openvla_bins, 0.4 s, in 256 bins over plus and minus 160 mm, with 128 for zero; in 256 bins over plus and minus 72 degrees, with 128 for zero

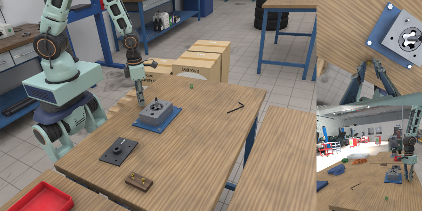R -80 -25 1125, 10 84 53, 24 49 -83, 27. Base. Camera 1477, -11 -84 -53

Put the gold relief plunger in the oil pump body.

128 128 128 128 128 128 13 128 128 128
